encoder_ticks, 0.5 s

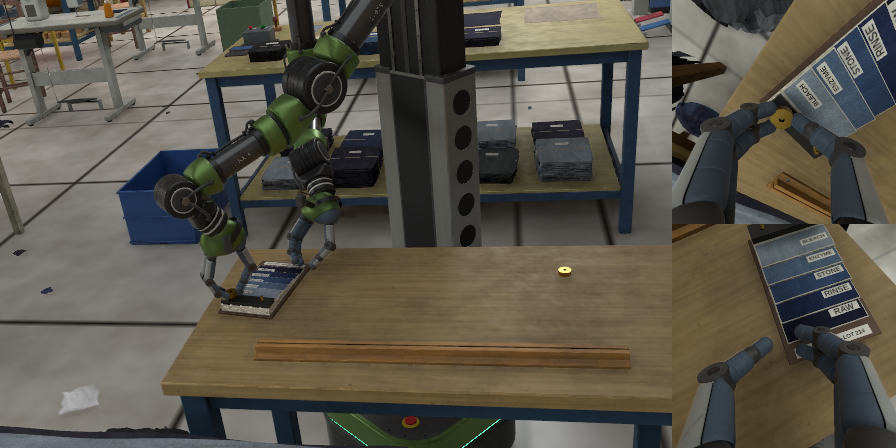R joints -51 -5 87 27 -32 93, 418 149 889, 63 17 -76, 27 -96 0, 24, tips 0 -21 145, 12 20 147, -12 20 146. L joints -8 42 31 -5 -111 -8, 611 155 908, 3 -1 -100, -96 28 -3, 15, tips 0 16 145, 12 -17 146, -12 -15 146. Torso joints 779. Base. Camera 1219 1367 1670, -53 -73 -44, -77 63 -12
1471,1994,3034,2353,1686,3109,24,0,-21,145,12,20,147,-12,20,146,1958,2527,2403,1990,783,1952,15,0,16,145,12,-17,146,-12,-15,146,779,0,0,2048

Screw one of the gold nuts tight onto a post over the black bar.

1473,1994,3027,2365,1689,3100,27,0,-21,145,12,20,147,-12,24,149,1892,2372,2676,1623,978,1204,0,0,7,142,12,-10,144,-12,-10,144,779,0,0,2048
